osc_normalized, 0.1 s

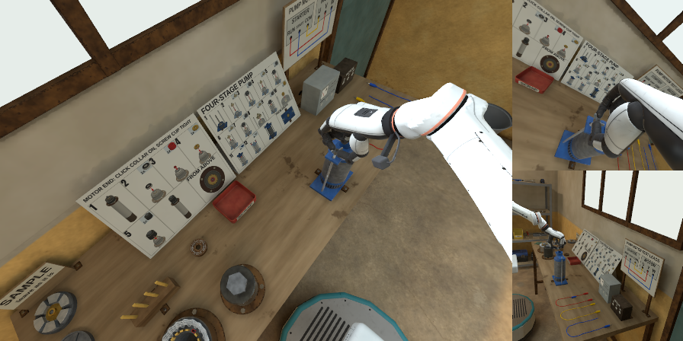R 492 -385 253, 8 -4 -100, 98 -18 9, 2, tips 25 49 154, 26 80 157, 9 64 89, -14 60 80, -31 60 73. Base. Camera 369 36 802, 40 -35 -84, -75 -66 -8

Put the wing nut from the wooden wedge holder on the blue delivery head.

[0.000, -0.009, -0.004, 0.000, 0.000, 0.000, 1.00, 0.000, 0.000, 0.000, 0.000, 0.000, 0.000, 0.000, 0.000, 0.000, 0.000, 0.000, 0.000, 0.000, 0.000, 0.000, 0.000, 0.000, 0.000]
